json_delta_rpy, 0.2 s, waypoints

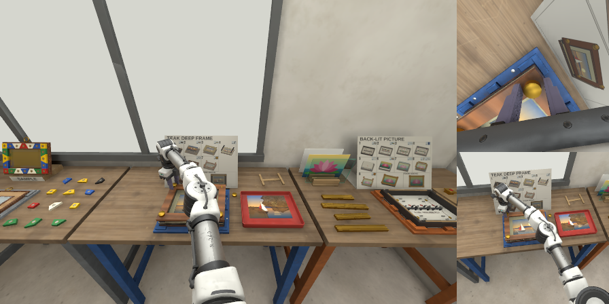R 889 289 68, 0 0 -100, 92 -39 0, 35. Base. Camera 261 1 639, 86 1 -51, 1 -100 0

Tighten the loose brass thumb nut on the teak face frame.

{"arm": {"position": {"x": 0.1, "y": -0.1, "z": -0.1}, "rotation": {"roll": -0.1, "pitch": 0.0, "yaw": 30.3}}, "base": {"forward": 0.1, "left": -0.2, "turn_left": 0.0}}
